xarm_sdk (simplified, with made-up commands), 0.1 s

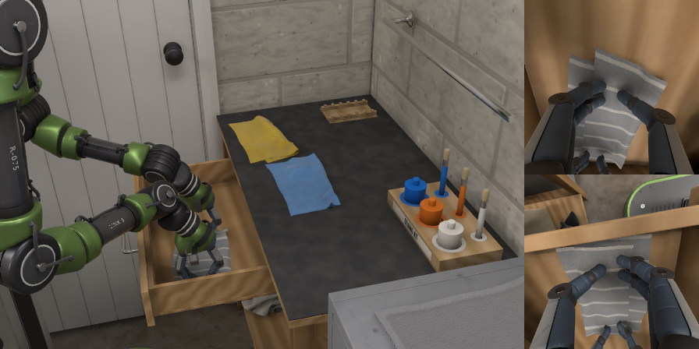R 335 -35 712, 1 0 -100, -100 7 -1, 15, tips 0 -17 146, 12 15 147, -12 15 146. L 357 128 707, 0 0 -100, 100 2 0, 15, tips 0 16 145, 12 -16 147, -12 -15 146. Base. Camera 277 -1118 1649, 17 83 -53, 97 -22 -5
right.set_servo_cartesian([335.0, -34.8, 712.3, -179.6, 0.0, -94.3])
right.set_gripper_position(99)
right.move_thumb(0.0, -16.6, 145.6)
right.move_index(11.5, 15.1, 146.7)
right.move_middle(-11.5, 15.4, 146.4)
left.set_servo_cartesian([356.8, 127.9, 706.5, -179.9, 0.0, 91.3])
left.set_gripper_position(100)
left.move_thumb(0.0, 16.2, 145.2)
left.move_index(11.5, -15.9, 146.8)
left.move_middle(-11.5, -15.5, 146.3)
base.move(0.0, 0.0, 0.0)

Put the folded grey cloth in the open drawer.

right.set_servo_cartesian([334.3, -33.9, 705.9, -179.9, 0.0, -94.3])
right.move_thumb(0.0, -16.1, 145.6)
right.move_index(11.5, 15.1, 146.8)
right.move_middle(-11.5, 15.2, 146.4)
left.set_servo_cartesian([357.0, 128.0, 706.4, -179.9, 0.0, 91.2])
left.set_gripper_position(102)
left.move_thumb(0.0, 16.4, 145.2)
left.move_index(11.5, -16.0, 146.4)
left.move_middle(-11.5, -15.5, 146.4)
base.move(0.0, -0.1, 0.0)
